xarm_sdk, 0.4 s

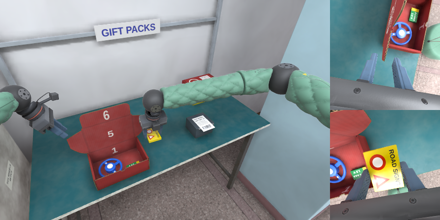R 755 154 157, 17 1 -99, 7 -100 0, 58. L 795 511 237, 5 -43 -90, -99 -16 2, 30. Base. Camera 148 303 773, 75 -26 -61, -32 -95 1
right.set_servo_cartesian([755.3, 154.0, 156.8, -180.0, -9.9, 3.9])
right.set_gripper_position(450)
left.set_servo_cartesian([795.4, 510.8, 236.6, 178.6, -25.7, -80.3])
left.set_gripper_position(235)
base.move(0.0, 0.0, 0.0)

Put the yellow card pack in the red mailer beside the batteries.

right.set_servo_cartesian([771.7, 251.7, 121.8, -180.1, -9.9, 7.4])
right.set_gripper_position(431)
left.set_servo_cartesian([795.4, 510.6, 236.8, 178.6, -25.7, -80.3])
